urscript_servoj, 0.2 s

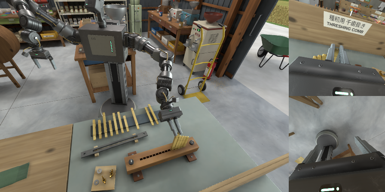R joints -24 144 28 128 -51 32 165, 409 -333 270, 0 0 -100, 0 -100 0, 110. L joints 87 48 -97 59 -13 -31 104, 829 579 229, 88 37 -29, 39 -92 -1, 15. Torso joints 709. Base. Camera 1182 439 769, -74 -5 -67, -9 100 3
servoj([-0.4139, 2.5201, 0.4937, 2.2301, -0.8884, 0.5542, 2.8751]) # right
rq_move(0) # right
servoj([1.5144, 0.8444, -1.6959, 1.0235, -0.2214, -0.5398, 1.8159]) # left
rq_move(221) # left
set_torso([0.709])
set_base([0.000, 0.000, 0.0000])

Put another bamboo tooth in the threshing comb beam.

servoj([1.5021, 0.8414, -1.6968, 1.0175, -0.2075, -0.5380, 1.8139]) # left
rq_move(255) # left
set_base([0.000, 0.000, -0.0001])
